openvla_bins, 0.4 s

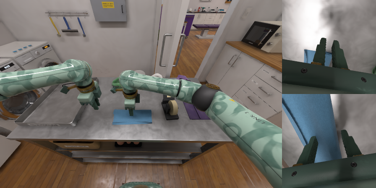R -52 89 536, -1 71 71, 1 -71 71, 50. L -233 62 495, 0 71 70, -1 -70 71, 14. Base. Head 0 45. Camera 477, 0 -71 -71

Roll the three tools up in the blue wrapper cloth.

128 129 130 128 128 128 116 128 128 128 128 128 128 32 128 128 128 128 128
